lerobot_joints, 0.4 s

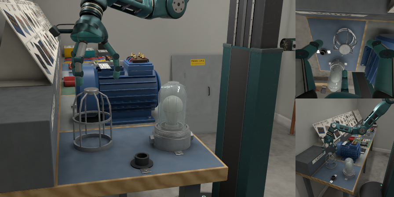R joints -12 32 73 26 -74 139, 587 152 210, 1 0 -100, -61 -79 0, 125, tips 0 -71 153, 62 36 153, -61 35 153. Torso joints 842. Base. Camera 803 1007 387, -40 -88 -27, -91 41 2
{"j1.pos": -11.7, "j2.pos": 32.0, "j3.pos": 73.2, "j4.pos": 25.7, "j5.pos": -74.1, "j6.pos": 139.0, "grip.pos": 85, "thumb_x.pos": 0.0, "thumb_y.pos": -70.9, "thumb_z.pos": 152.5, "index_x.pos": 61.7, "index_y.pos": 35.6, "index_z.pos": 152.7, "middle_x.pos": -61.2, "middle_y.pos": 35.3, "middle_z.pos": 152.9, "t1.pos": 842.0, "forward.pos": 0.0, "left.pos": 0.0, "turn_left.pos": 0.0}

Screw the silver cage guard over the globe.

{"j1.pos": -12.1, "j2.pos": 31.5, "j3.pos": 59.9, "j4.pos": 28.1, "j5.pos": -61.6, "j6.pos": 132.5, "grip.pos": 85, "thumb_x.pos": 0.0, "thumb_y.pos": -71.5, "thumb_z.pos": 152.5, "index_x.pos": 62.2, "index_y.pos": 36.2, "index_z.pos": 152.5, "middle_x.pos": -62.1, "middle_y.pos": 35.7, "middle_z.pos": 152.8, "t1.pos": 842.0, "forward.pos": 0.0, "left.pos": 0.0, "turn_left.pos": 0.0}
